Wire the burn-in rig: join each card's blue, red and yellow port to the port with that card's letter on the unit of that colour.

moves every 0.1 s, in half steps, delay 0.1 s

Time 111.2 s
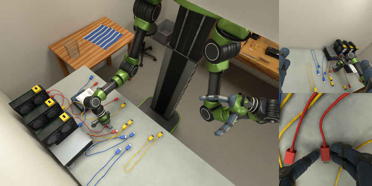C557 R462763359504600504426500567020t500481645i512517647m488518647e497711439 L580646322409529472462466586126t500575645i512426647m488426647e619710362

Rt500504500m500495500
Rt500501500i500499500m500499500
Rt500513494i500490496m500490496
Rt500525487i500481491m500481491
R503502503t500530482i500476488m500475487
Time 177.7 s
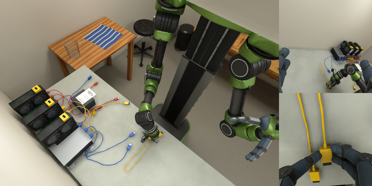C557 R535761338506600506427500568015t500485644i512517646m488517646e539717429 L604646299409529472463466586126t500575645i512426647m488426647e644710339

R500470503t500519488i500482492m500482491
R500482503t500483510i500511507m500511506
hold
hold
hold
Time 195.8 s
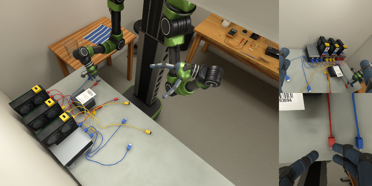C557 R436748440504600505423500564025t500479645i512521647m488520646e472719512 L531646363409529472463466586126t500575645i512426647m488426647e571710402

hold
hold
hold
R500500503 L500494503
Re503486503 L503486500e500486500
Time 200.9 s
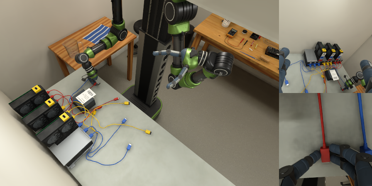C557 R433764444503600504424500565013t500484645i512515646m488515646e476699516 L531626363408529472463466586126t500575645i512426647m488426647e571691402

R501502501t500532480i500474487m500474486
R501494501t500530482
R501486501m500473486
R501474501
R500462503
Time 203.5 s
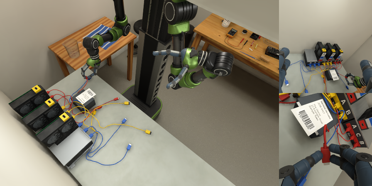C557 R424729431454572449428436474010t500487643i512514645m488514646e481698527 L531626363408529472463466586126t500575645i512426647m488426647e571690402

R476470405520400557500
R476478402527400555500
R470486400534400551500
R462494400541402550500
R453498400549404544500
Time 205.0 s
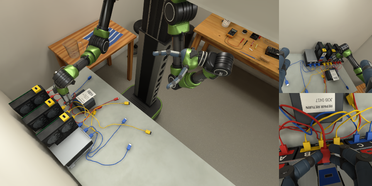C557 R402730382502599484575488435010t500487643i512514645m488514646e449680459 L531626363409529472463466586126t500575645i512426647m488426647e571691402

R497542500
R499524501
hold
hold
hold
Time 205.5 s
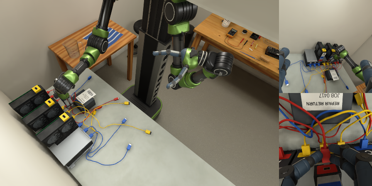C557 R401738381503599487577490437010t500487643i512514645m488514646e448678457 L531626363408529472463466586126t500575645i512426647m488426647e571691402

R500500503
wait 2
R494498497
R490496493497498500500
R486496489
R486498489
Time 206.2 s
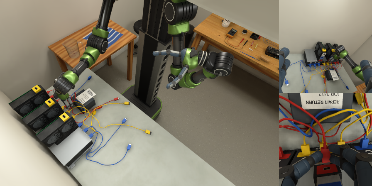C557 R401738380503599486577489437010t500487643i512514645m488514646e447677456 L531626363408529472463466586126t500575645i512426647m488426647e571691402

R489502492
R492506494t500527485i500473486m500472484
R490506493
R487502490
R482498482499500501500
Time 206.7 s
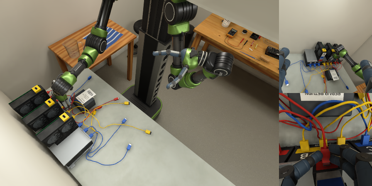C557 R399739378503599486577489437010t500487643i512514645m488514646e446675454 L531626363408529472463466586126t500575645i512426647m488426647e571691402

R475498475497500503500
R475496475
Rt500530482i500475488m500475488
R493498496
R501498507497502500500
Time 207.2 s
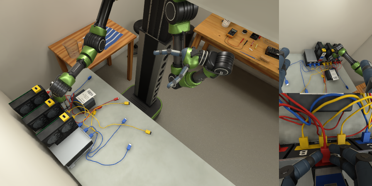C557 R397738377503599486577489438010t500487643i512514645m488514646e444672451 L532626364408529472463466586126t500575645i512426647m488426647e571690402

R503498508
R503498508
R504498507500500500500
R503498506
hold
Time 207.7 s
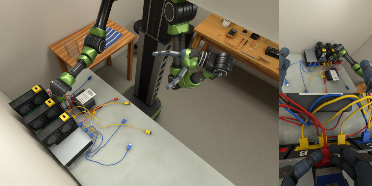C557 R397738377503599486577489437010t500487643i512515646m488514646e445674453 L531627362408530472463466586126t500575645i512426647m488426647e571691402

hold
Rt500523488i500480492m500480491
Rt500508497i500493498m500493498
Rt500499500i500501500m500501500
Rt500498500i500502500m500502500
Rt500497500i500503500m500503500
hold
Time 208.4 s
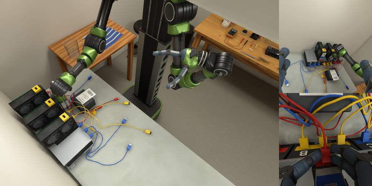C557 R398738377502599486577489437015t500485644i512517646m488516647e445674453 L531626363408529472463466586126t500575645i512426647m488426647e571691402

hold
Rt500499500m500502500
Rt500498501i500501500m500502500
R501490507t500497501i500502500m500502500
R506480511t500497501
R518462524496502501500t500497501m500501500
R534450537489506503500
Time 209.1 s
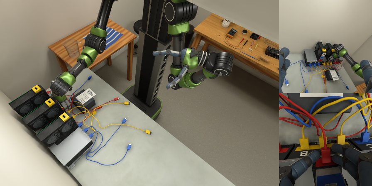C557 R398738378502599486577489437022t500480645i512520646m488520647e446675454 L531626363408529472463466586126t500575645i512426647m488426647e571691402

R548452548469518506500
R559460557449532508500 L500498506
R566474561431548507500
R572484561418560506500
R576492559414570499500
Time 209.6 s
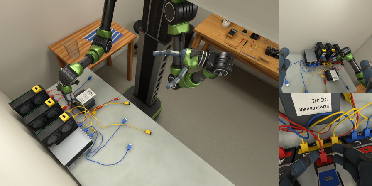C557 R406730385495594465569478431025t500479645i512520646m488520647e454688471 L531626363408529473463466586126t500575645i512426647m488426647e571691402

R582498557415576489500
R589502552418580477500
R593506551422584467500
R598512547429586458500
R599516545435586449500
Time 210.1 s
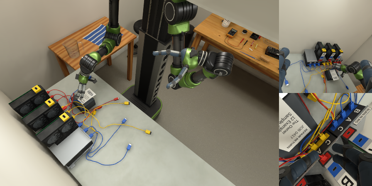C557 R423729394471562427525432431025t500479645i512520646m488520647e470699506 L531626363408529473463466586126t500575645i512426647m488426647e571691402

R598518541442588442500
R598520538448588436500
R595522535455588432500
R593524534460586429500
R590526531468586425500
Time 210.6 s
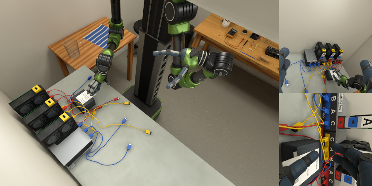C557 R441732401450551430463414464025t500479645i512520646m488520647e472699519 L531626363408529472463466586126t500575645i512426647m488426647e571691402

R589526530473586422500
R583530527480588421500
R579534525486588421500
R571538523493588419500
R565540520497588421500
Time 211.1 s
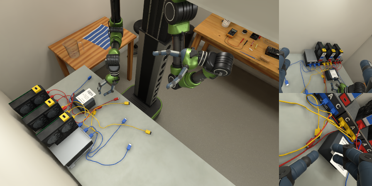C557 R456737405444566449421439507025t500479645i512520646m488520647e471699521 L531626363408529472463466586126t500575645i512426647m488426647e571691402

R558544518503590421500
R552548516507590422500
R544550513513590422500
R540550511517590424500
R535550510520588426500
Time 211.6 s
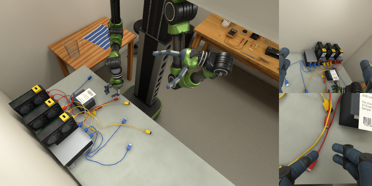C557 R467747409464591479419481556025t500479645i512520646m488520647e471699517 L531626363408529472463466586126t500575645i512426647m488426647e571691402

R531548508521584431500
R525540508517570443500
R518530507514554458500
R511518506508532475500
R504508504
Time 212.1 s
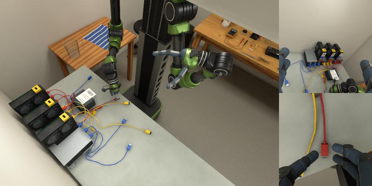C557 R474756411502600502456499590025t500479645i512520646m488520647e472699512 L531626363408529472463466586126t500575645i512426647m488426647e571691402

hold
hold
hold
R500516503
R503532503
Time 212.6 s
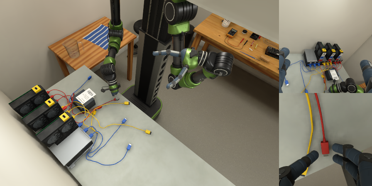C557 R474757411506600503460500592025t500479645i512520646m488520647e472699512 L531626363408529472463466586126t500575645i512426647m488426647e571691402

R503542503
R501540501
R500528503
hold
hold
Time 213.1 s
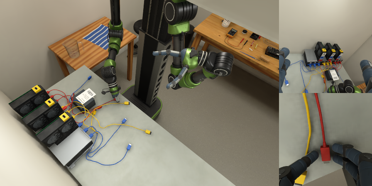C557 R475763411506600503460500592025t500479645i512521646m488520647e471699511 L531626363408529472463466586126t500575645i512426647m488426647e571691402

Rt500504500i500497500m500496500
Ri500491501m500495500
Rt500505500m500495500
Rt500505500i500496500m500495500
Rt500505500i500496500m500495500
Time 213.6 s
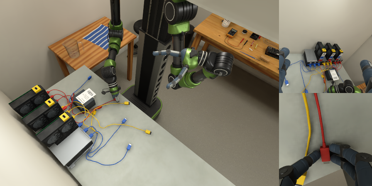C557 R474763411505600503460500592015t500483646i512515647m488516647e471699511 L531626363408529472463466586126t500575645i512426647m488426647e571691402

Rt500506498i500495498m500495498
Rt500519491i500484494m500485493
Rt500529483i500475488m500476488
Rt500529483i500475488m500476488
R500496503t500529482i500474487m500475487
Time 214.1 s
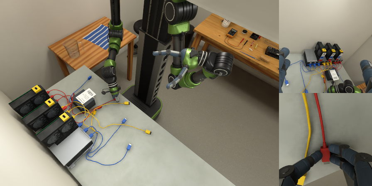C557 R475764411506600503460500592011t500486644i512514646m488514646e471699511 L531626363408529472463466586126t500575645i512426647m488426647e571691402

R500486503t500529482i500473486m500473486
R500474503
R500462503i500472486
R499458504
R500458503
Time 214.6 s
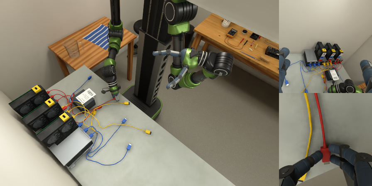C557 R475760411506600503460500591010t500487644i512514646m488514646e472699512 L531626363408529472463466586126t500575645i512426647m488426647e571691402

R500470503
R500482503
hold
hold
hold
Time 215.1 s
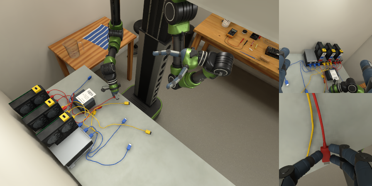C557 R474756411506600503460500591010t500487644i512514646m488514646e472699512 L531626363408529472463466586126t500575645i512426647m488426647e571691402

R497490500494492508500
R494478497490480518500
R487460493483460534500
R480442489476442549500
R475430486472428562500
R469422483470420569500
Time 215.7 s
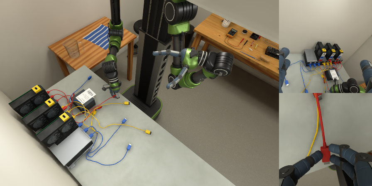C557 R473751410492600496446499584010t500487644i512514646m488514646e472699513 L531626363408529472463466586126t500575645i512426647m488426647e571691402

R463418480473416575500
R456416476476416578500
R449418475479416581500
R443420472484418583500
R435420472490420586500
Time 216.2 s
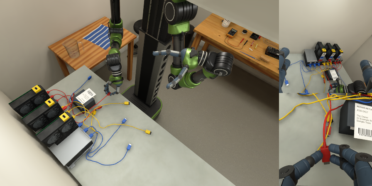C557 R465736405458583465415477547010t500487644i512514646m488514646e471699518 L531626363408529472463466586126t500575645i512426647m488426647e571691402

R426422472494422588500
R414426479501424589500
R402432490508426591500
R391444507518428592500t500528484m500472485
R383458524528430591500
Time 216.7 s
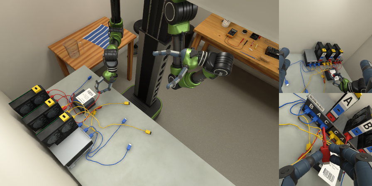C557 R448720399444550434432427502010t500487644i512514646m488514646e472699520 L531626363408529472463466586126t500575645i512426647m488426647e571691402

R376474542540432588500
R373488557549432583500
R373504568561434575500
R374518572568434568500
R374530566578434558500
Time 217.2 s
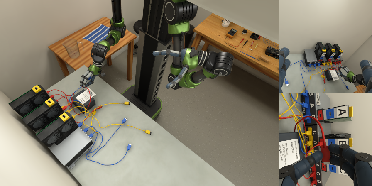C557 R427715405452540422482408464010t500487644i512514646m488514646e475699522 L531626363408529472463466586126t500575645i512426647m488426647e571691402

R373536551583432550500
R370534525586430538500
R368530499589428530500
R370522474589428518500
R373516460591428509500
